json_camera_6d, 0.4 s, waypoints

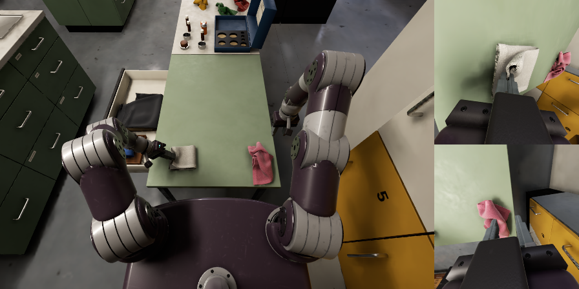R 275 -55 871, 0 50 87, 100 -3 1, 38. L -222 61 965, 65 34 68, 76 -35 -55, 4. Base. Head 0 60. Camera 1024, 0 -50 -87
{"right": {"position": [0.275, -0.055, 0.871], "rotation": [-0.030, -0.868, 0.495, 1.000, -0.028, 0.011], "gripper": 0.038}, "left": {"position": [-0.222, 0.061, 0.965], "rotation": [-0.051, -0.871, 0.488, 0.756, -0.353, -0.552], "gripper": 0.004}, "base": [0.000, 0.000, 0.000], "head": [0.000, 1.049]}

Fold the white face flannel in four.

{"right": {"position": [0.275, -0.056, 0.872], "rotation": [-0.033, -0.868, 0.496, 0.999, -0.029, 0.016], "gripper": 0.038}, "left": {"position": [-0.220, 0.060, 0.964], "rotation": [-0.051, -0.871, 0.489, 0.755, -0.354, -0.552], "gripper": 0.020}, "base": [-0.001, 0.000, 0.000], "head": [0.000, 1.049]}
